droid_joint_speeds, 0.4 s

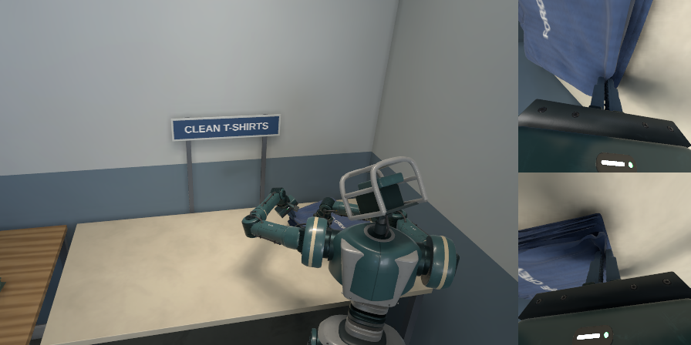R joints 84 -21 -96 54 -103 69 -145, 471 224 890, 22 20 -96, -68 74 -1, 7. L joints 58 56 -57 75 88 -61 53, 599 351 889, 42 -35 -83, -56 62 -55, 4. Torso joints 381. Base. Camera -1146 180 2045, 87 18 -46, 22 -98 3

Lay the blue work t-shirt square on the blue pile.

[0.02, 0.05, 0.02, 0.12, -0.02, -0.05, 0.07, 0.77, -0.01, 0.06, 0.02, 0.05, 0.03, -0.02, 0.00, 0.76, 0.000, 0.000, 0.000, 0.000]
